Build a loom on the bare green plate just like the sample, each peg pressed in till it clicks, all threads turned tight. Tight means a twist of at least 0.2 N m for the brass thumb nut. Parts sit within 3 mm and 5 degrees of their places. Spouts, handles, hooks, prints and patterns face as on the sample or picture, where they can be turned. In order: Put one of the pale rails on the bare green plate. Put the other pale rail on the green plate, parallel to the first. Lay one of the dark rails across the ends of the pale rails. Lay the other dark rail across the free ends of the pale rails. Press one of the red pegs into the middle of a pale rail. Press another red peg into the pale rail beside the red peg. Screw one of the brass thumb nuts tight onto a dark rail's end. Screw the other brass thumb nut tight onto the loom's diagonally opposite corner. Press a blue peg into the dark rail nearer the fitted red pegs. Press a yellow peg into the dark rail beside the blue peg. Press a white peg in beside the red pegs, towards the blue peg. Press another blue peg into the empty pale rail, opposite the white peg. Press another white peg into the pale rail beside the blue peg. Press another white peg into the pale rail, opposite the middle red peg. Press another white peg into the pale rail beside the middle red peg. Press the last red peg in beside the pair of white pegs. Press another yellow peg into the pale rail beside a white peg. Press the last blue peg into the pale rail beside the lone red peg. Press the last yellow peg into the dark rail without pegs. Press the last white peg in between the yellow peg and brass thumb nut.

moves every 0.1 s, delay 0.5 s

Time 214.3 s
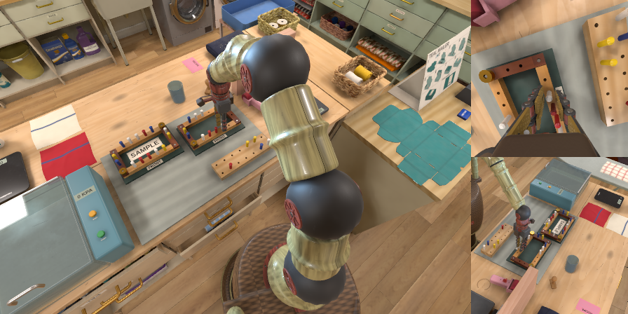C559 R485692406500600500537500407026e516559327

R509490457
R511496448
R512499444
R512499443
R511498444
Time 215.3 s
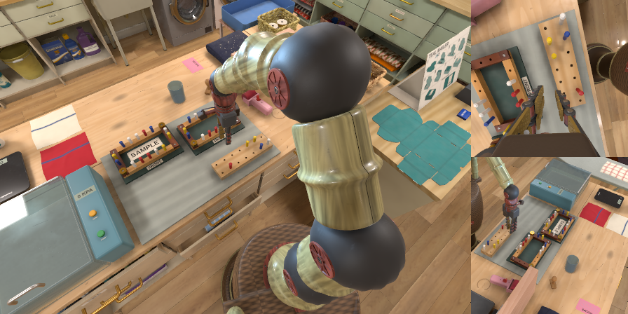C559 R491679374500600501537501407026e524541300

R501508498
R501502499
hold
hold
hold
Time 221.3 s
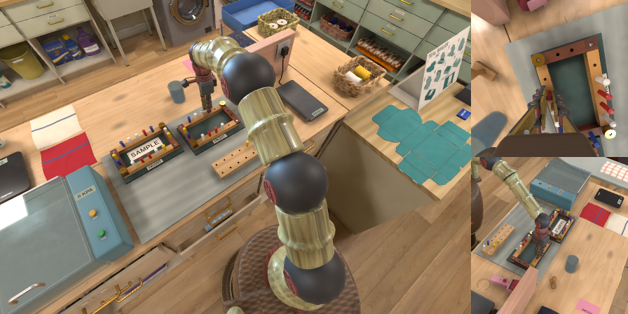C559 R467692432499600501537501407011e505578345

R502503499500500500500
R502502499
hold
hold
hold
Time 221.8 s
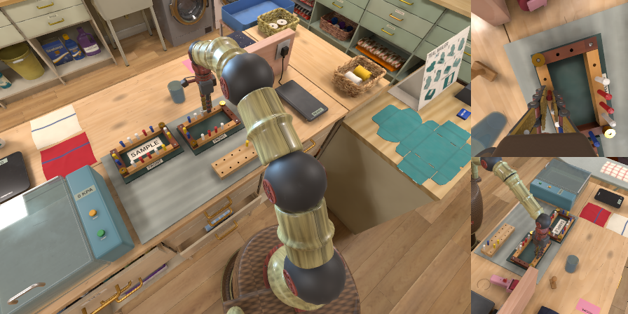C559 R467692432500600499537499407011e505579345

hold
hold
hold
hold
hold
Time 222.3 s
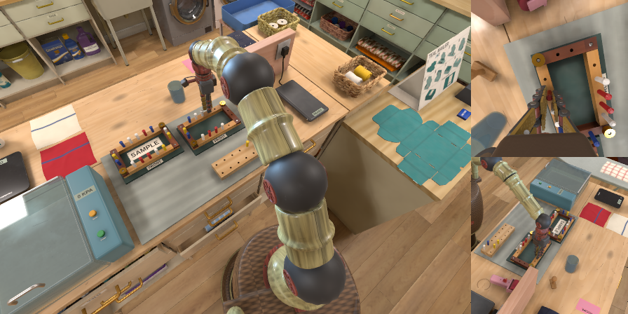C559 R468693431500600500537500407015e506578344

hold
hold
hold
R501491499
R501483499500498500500
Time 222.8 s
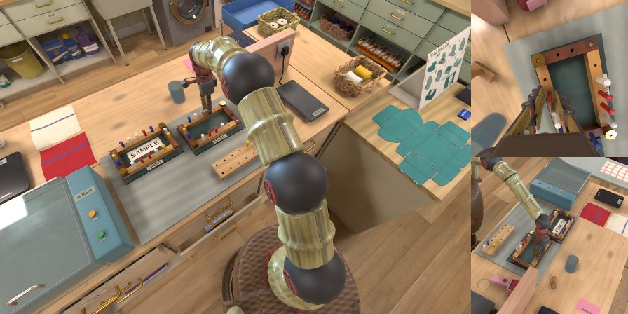C559 R468693431500600500537500407026e506578343

R502470498500497500500
R505464494500496500500
R513467486500495500500
R523479475500495500500
R533491466500495500500
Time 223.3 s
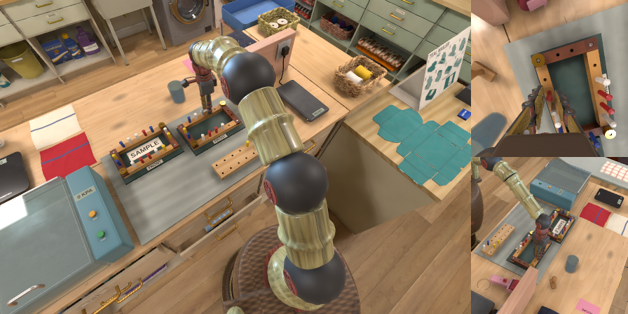C559 R468691431500600500538500407026e507577342

R539496460500494500500
R542498457500494500500
R541498456499494500500
R541499456499493499500
R541499457499493499500
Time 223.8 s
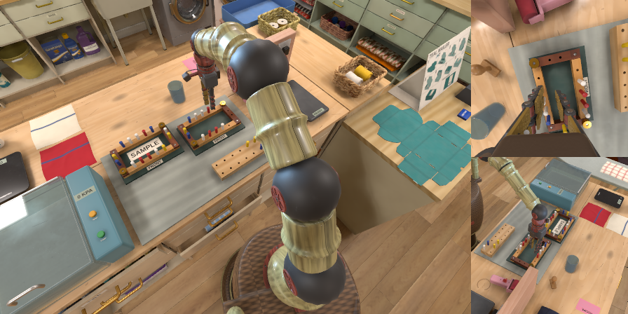C559 R476679422500600501545501411026e512563333

R541499457499493499500
R540499458499494500500
R536505462499494499500
R529510469500495499500
R518515481
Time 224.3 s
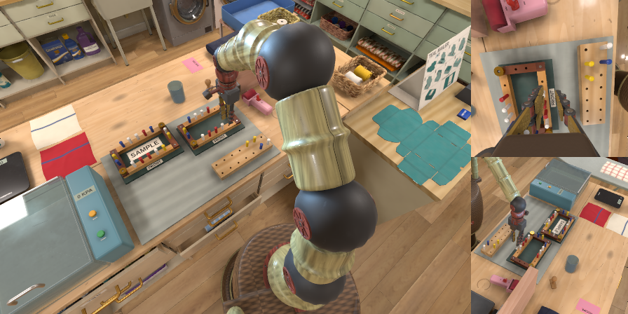C559 R496679401500600501555501417026e523549317

R508513492
R503508498
R501502499499500500500
hold
hold
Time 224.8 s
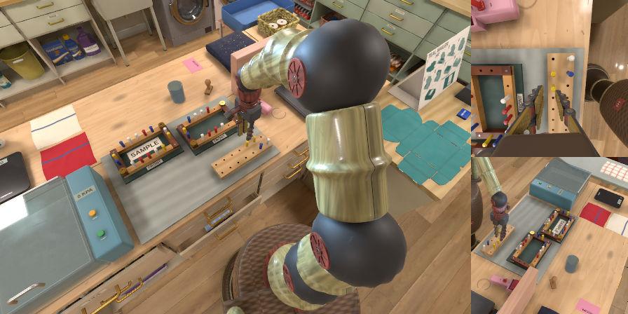C559 R511683385500600501563501422026e530544308

hold
R502502500
R502507500
R502512499
R501515499500500500474
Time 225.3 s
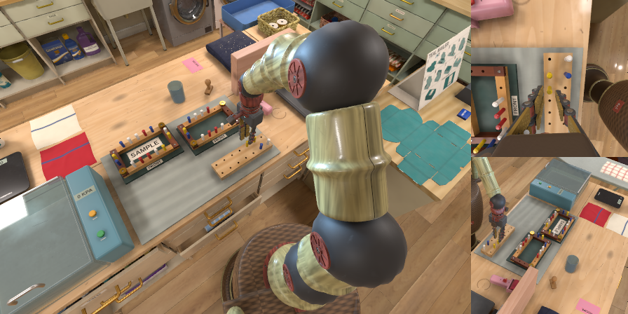C559 R511685384500600500563500422026e530544308

R501513499
R501509499
hold
R502500499
hold
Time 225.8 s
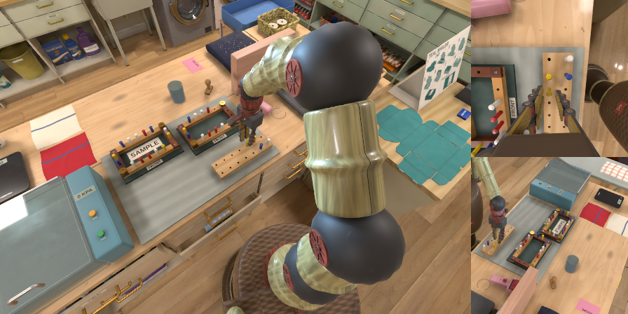C559 R512690384500600500563500422026e530547311

R501499499
hold
R501499499
hold
hold
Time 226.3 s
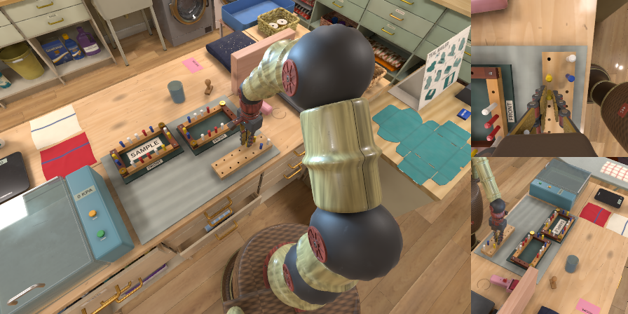C559 R512692384500600500563500422011e529548312

hold
R501500499
hold
hold
R501494499
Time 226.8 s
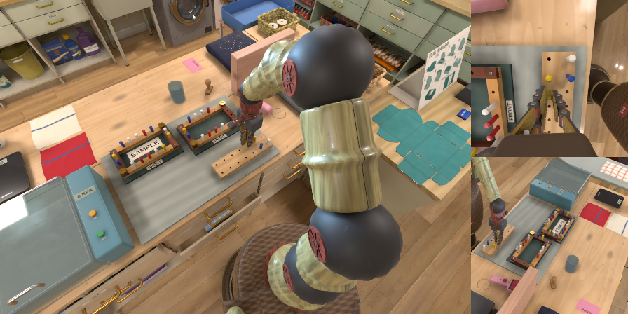C559 R512692384500600500563500422010e529548312

R501487499501502500500
R501472500501504500500
R501462499500506500500
R498457504500507500500
R494463509499507500500
R485475522499507500500
R477488533499508500500
R471496542500508500500
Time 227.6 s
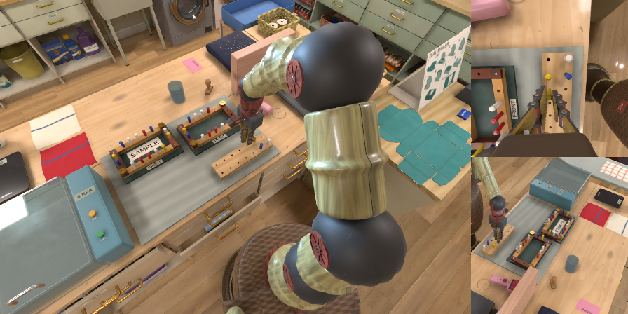C559 R512683384500600501559501419010e531544307

R469499543501509501500
R471501540501508501500
R476505534501507501500
R484515523501505501500
R492525512501504501500
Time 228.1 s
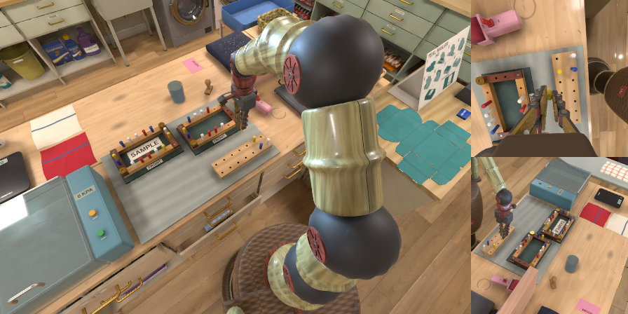C559 R503673397501600499547499412010e527545313

R498525504
R500517500
R501507499
hold
hold
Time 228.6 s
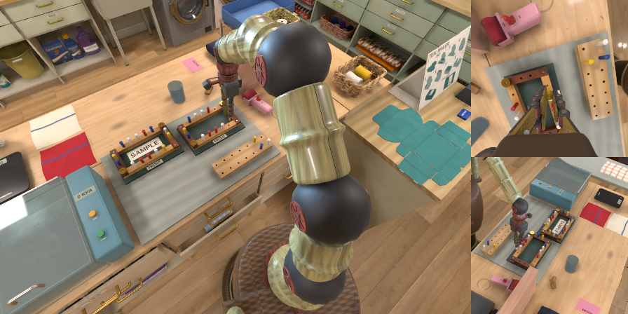C559 R492679411501600499537499407010e521555325

hold
R501499499
hold
R502500498
R502502498
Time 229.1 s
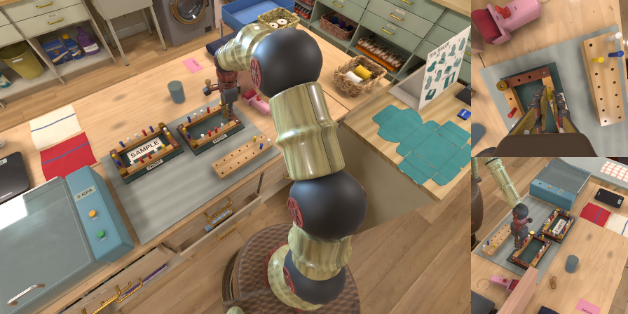C559 R492684412500600500537500407010e520557327

R502506499
R501506499
hold
hold
R501498499
hold
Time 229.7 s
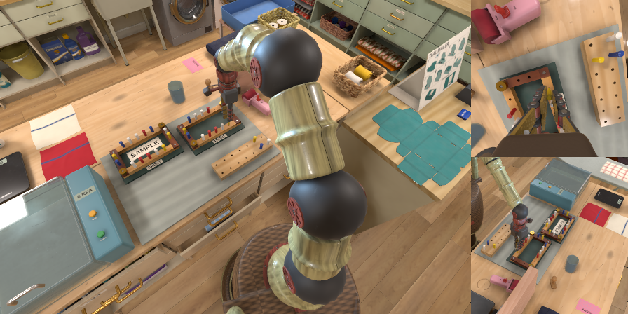C559 R492685411500600500537500407010e520558328

R501499499
R502504499
R502511499
R502515499
R502515498
R502514497
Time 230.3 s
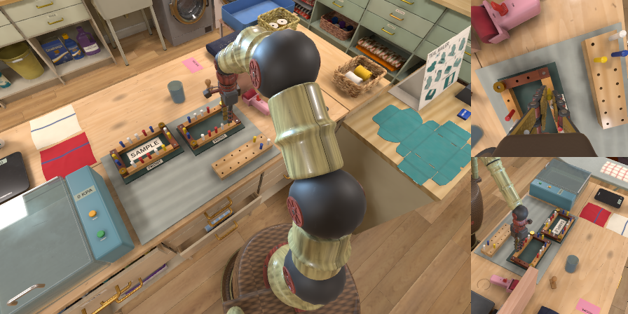C559 R492687411500600500537500407010e519558328

R503515496
R503517496
hold
hold
R502512497
